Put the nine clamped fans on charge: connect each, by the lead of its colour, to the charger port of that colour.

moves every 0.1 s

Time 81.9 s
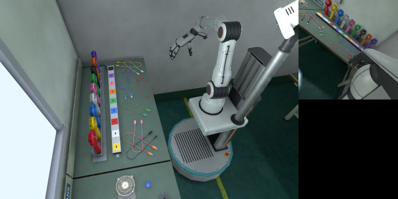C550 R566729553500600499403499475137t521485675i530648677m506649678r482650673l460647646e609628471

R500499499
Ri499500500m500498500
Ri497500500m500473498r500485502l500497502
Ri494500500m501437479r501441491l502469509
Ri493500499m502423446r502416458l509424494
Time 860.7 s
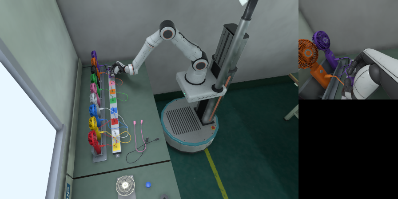C550 R412771547422563493491500600001t525550655i526582657m509562605r486557594l469556585e530652519

Rt500503500i501494500
Rt500504500i501494500
Rt500499500i500499499
Rt500509496i501490494m500500498r500500498l501500498
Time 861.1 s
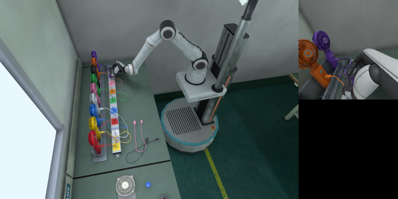C550 R412771547422563493491500600000t525551655i526579658m509562605r486557594l469556585e530652519

Rt501518491i503482489m500500495r500500496l501501496
Rt503525487i505476485r500500496
Rm500500495r500500496l501501496
R501501500m500500496r500500496l501501497
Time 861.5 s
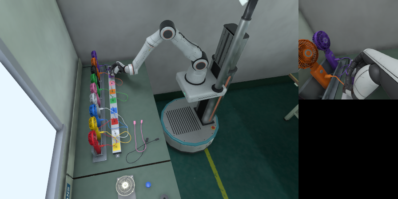C550 R412771547422563493491500600000t525557652i527574655m509562600r486557589l470557580e530652519

R501503500t502519490m500500496r500501496l501501497
R501504500i504481488m500500496r500501496l500501497
R501505500m500500496r500501496l500500497
R501506500m500500496r500501496l500501497
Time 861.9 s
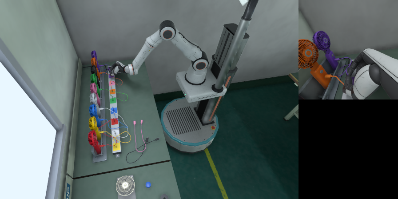C550 R412771547422562493491499600000t525557652i527574655m509562594r486558584l470558576e530653519

R501507500m500500496r500501496l500501497
R502508500
R502508500m500501497r499502498l500501498
R502509500
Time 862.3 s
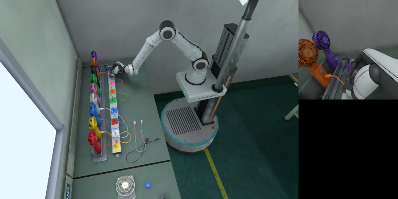C550 R412771547422562493491499600000t525557652i527574655m509562591r486559581l469559573e530653519

R501510501
R501511501
R502509500
hold
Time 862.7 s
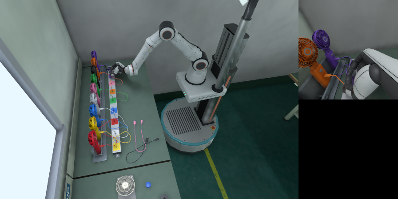C550 R411772547422562493491499600000t526557652i527574655m509563589r486560580l469560573e529654519

hold
R503506500t502516492i504484490m500501501l501499501
R503503500t500505498i501496496m500501505r500498503l500500503
Rt499492502i499509501m500499514r500498509l502496507
R503503500t499488503i498514502m500499510r500498512l501498506
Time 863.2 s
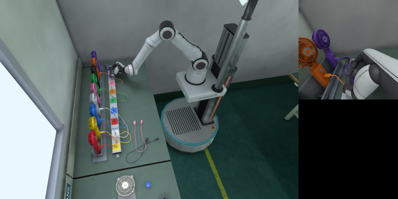C550 R412772547422563493491500600000t526556652i527577655m509563595r486558584l469558576e529653519

R503502501t499487503i498514502m500500505r500499509l500499504
R503500501t499491502i498511501m500500503r500499506l500499502
R505496501t500497500i500502500m500500503l500500502
R508495500t500501500r500500501l500500502
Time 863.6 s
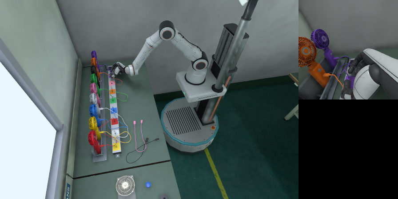C550 R413773547422563493491500600012t524543655i524591657m509562602r486557593l469556581e530653519

R512493501i500497500m500500503l501500502
R515490501l501500502
R520486502
R523483502l500499502
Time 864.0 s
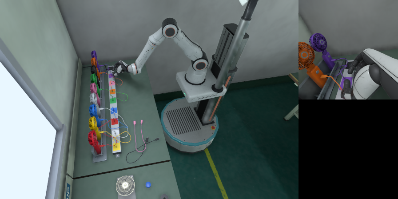C550 R420768548422563493491500600010t524545655i525589657m509562605r486557594l470556583e535648519

R526481502
R527482502
R517489501
R506496501
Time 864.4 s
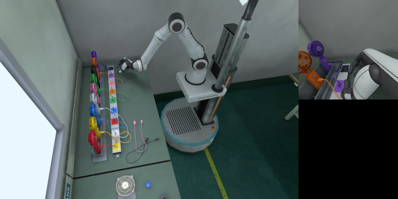C550 R429761549422563493491500600009t524545655i525589657m509562605r486557594l469555585e544641520

Rl501500500
hold
R501498499t500502500i500498500
R503492493500499501500t500503499i500496499m500500499r500500499l500500499
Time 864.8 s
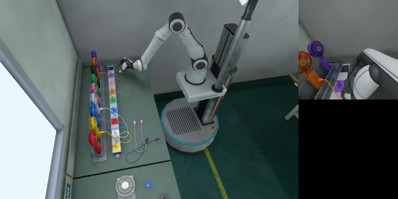C550 R429761548422563493491500600008t524546655i525588657m509562605r486557594l470555584e544640520

R507485486501497502500t500501500i500498500m499500500r500501500l500500501
R512483476502493501500t500503498i501496498m500500499r500500499l500500499
R514485467504490500500t500499500i500501500m500500501r500500501l500500501
R514490467507487500500i500501500m500500501
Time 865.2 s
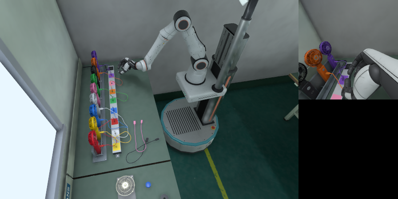C550 R435754536423562487480494598005t525548654i525586656m509562605r486557594l469555584e552636517

R512494471510485500500t500499501i500501501
R510496476510484501500t500500501l501500500
R509497479510484501500
R509498482510484502500
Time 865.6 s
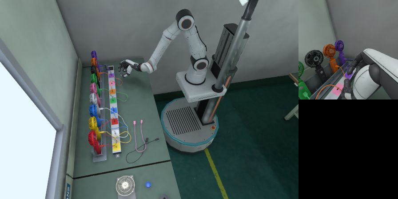C550 R439753526426564480458479588006t525547655i526587657m509562605r486557594l470555585e555634516

R509498482510484502500
R509499481509484502500
R508498480509484503500
R508499481508483503500
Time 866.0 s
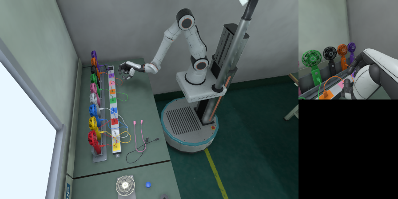C550 R443753517429565473440465572006t525547655i526587657m509562605r486557594l470555585e556634517

R509500481507483503500
R509499480507483503500
R509499479506483504500
R509500480505482504500
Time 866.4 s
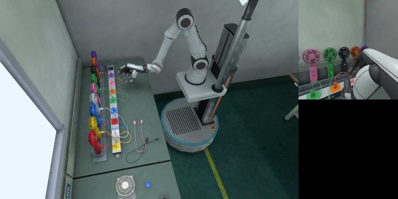C550 R447753507435565462426455550006t525547655i526587657m509562605r486557594l470555585e555634519

R509501480504482504500
R509500480504482504500
R509501480504482504500
R509501481503482504500
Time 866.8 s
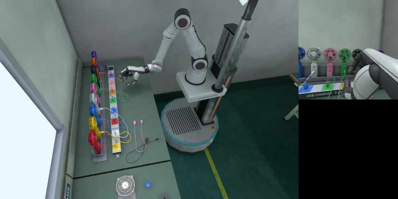C550 R451753497443565450419447525006t525547655i526587657m509562605r486557594l470555585e553635522

R508501481502482504500
R508500481502481505500
R508500481502481505500
R507501482502482505500
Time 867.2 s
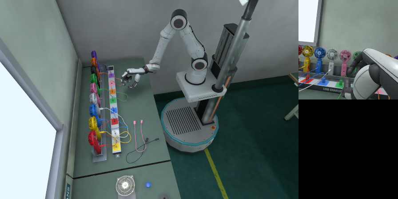C550 R455753489452563439419442503006t525547655i526587657m509562605r486557594l470555585e548638526

R507501483501482505500
R507501483501482505500
R506501484502482505500
R505501485502482505500
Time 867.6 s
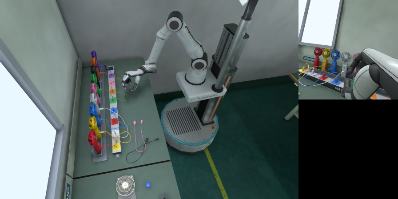C550 R459754479467562429427435477006t525547655i526587657m509562605r486557594l470555585e542643529

R505501485502482505500
R505501485502483506500
R505500486502483506500
R506501486502483506500
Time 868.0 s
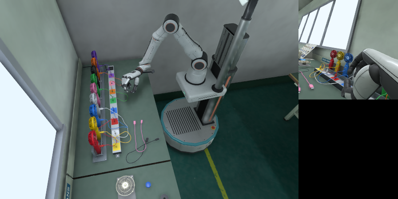C550 R462755473481563424442431457006t525547655i526587657m509562605r486557594l470555585e537647530

R505501487503483506500
R505500487504483506500
R505500487504483506500
R505500487503483507500
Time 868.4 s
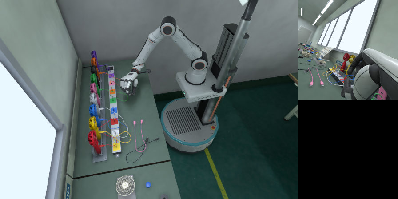C550 R465755466495566425462429440006t525547655i526587657m509562605r486557594l470555585e532651528

R505500488504483507500
R504500488504484506500
R505500488504484506500
R505500488505483507500
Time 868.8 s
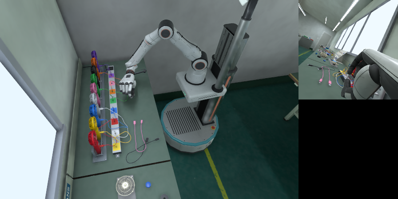C550 R468756461507571430487431429006t525547655i526587657m509562605r486557594l470555585e529655525

R505500489505484507500
R505501489505484507500
R505500489505484507500
R505500489506484506500
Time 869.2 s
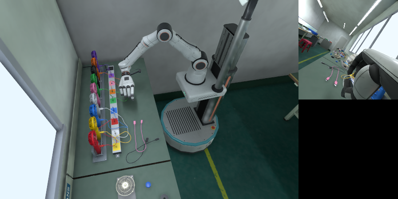C550 R470757457515577439513437423006t525547655i526587657m509562605r486557594l470555585e526657521

R505500488506484506500
R505500488506484507500
R505500489506484507500
R505501489506485507500
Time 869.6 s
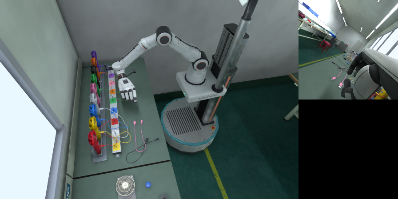C550 R472758452521585451538447424006t525547655i526587657m509562605r486557594l470555585e524659514

R505501489506484506500
R505500489507484506500
R505500489507485507500
R506501489507485507500
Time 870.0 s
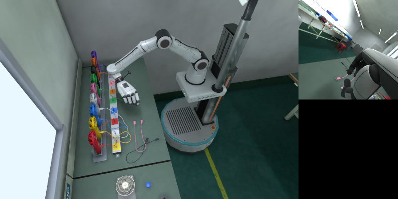C550 R475759448522591465560459431006t525547655i526587657m509562605r486557594l470555585e524661507

R506501490507484506500
R505501489508484506500
R506501489508485506500
R506501489508485506500
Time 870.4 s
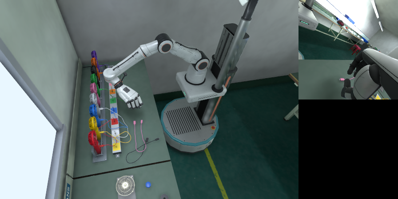C550 R477761444520596481579473444006t525547655i526587657m509562605r486557594l470555585e524663499

R506501490508485506500
R506502489508485506500
R506502488508484506500
R506502488508485506500
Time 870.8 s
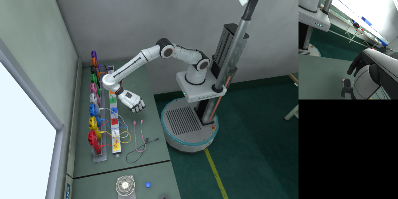C550 R479762439513599497592487463006t525547655i526587657m509562605r486557594l470555585e526666490

R507502487508485506500
R508503486509485506500
R509504484509484506500
R510506482508484506500
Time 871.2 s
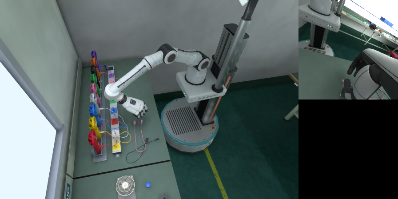C550 R482764433503599512599499485006t525547655i526587657m509562605r486557594l470555585e529669479

R511508480508485505500
R512511476506488504500
R512514475503490503500
R510516481501494501500
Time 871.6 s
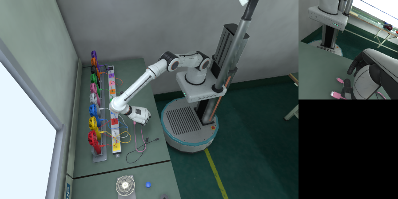C550 R486770423495598520600504503006t525547655i526587657m509562605r486557594l470555585e532675469

R506515488500497500500
R503509495
hold
hold
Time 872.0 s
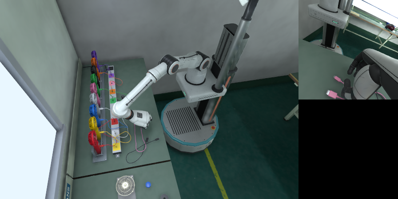C550 R487774421495598520600504504006t525547655i526587657m509562605r486557594l470555585e532679466

R500499502
hold
hold
R501499502
hold
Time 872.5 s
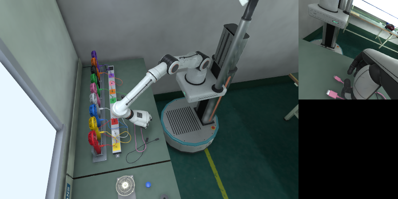C550 R487774421495598520600504504006t525547655i526587657m509562605r486557594l470555585e532679466

R500499502
hold
hold
hold
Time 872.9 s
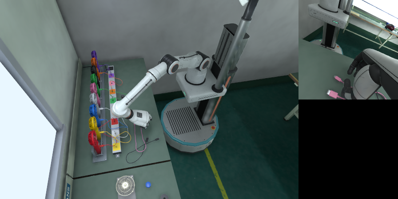C550 R487774421495598520600504504006t525547655i526587657m509562605r486557594l470555585e532679466

R501507506500503499500
R500516510500506498500
R499519511500507499500
R499517510500506499500
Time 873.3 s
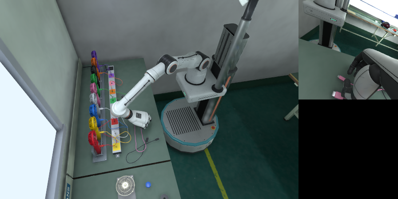C550 R487780424498598521600502497006t525547655i526587657m509562605r486557594l470555585e530680468

R500515507
R501512504500501500500
R501507502
R502504501
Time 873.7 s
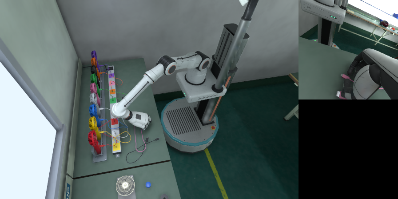C550 R487786426500598521600502494006t525547655i526587657m509562605r486557594l470555585e529682468

R507501500
R513499500
R512500500499500496500
R507500501499500491500
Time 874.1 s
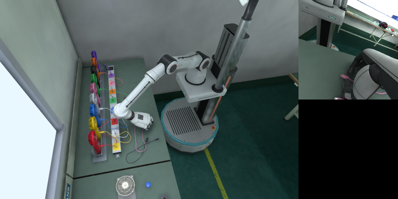C550 R491786426503598521600498494006t525547655i526587657m509562605r486557594l470555585e530680468

R501500501499500493500
hold
hold
Rt499499500
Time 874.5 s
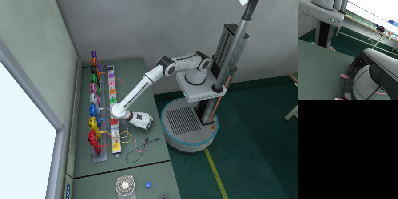C550 R491786426507598520600494494006t525547654i526587657m509562605r486557594l470555585e528684468

hold
hold
hold
R501499501t500502501i500497500
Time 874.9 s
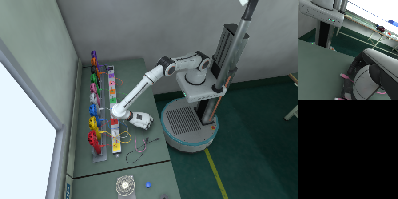C550 R492786426507598520600494494006t525547654i526587657m509562605r486557594l470555585e528684468

Rt500504501i500495500
Rt500505500i500495500
Ri500495500
Rt500503500i501495500
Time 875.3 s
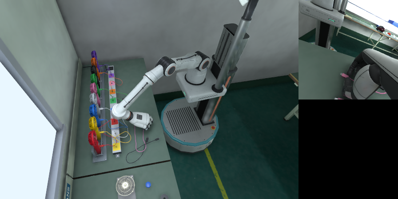C550 R492786426508598520600494494000t525551655i526581657m509562605r486557594l470555585e528684468

Rt500498500i500499499
Rt500500499i500498498m500500499r500500498l500500499
Rt500501499i500498498m500500495r500500496l501500496
Rt500503499i500497499r500500496
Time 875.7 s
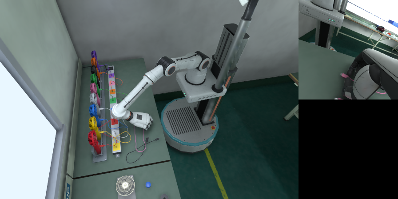C550 R492786426508598520600494494000t525551654i526580656m509562602r486557591l470555582e528684468

Rm500500495r500500496l501501496
Rm500500496r500500496l500501497
Rm500500496r500501496l500501497
Rm500500496r500501497l500501497
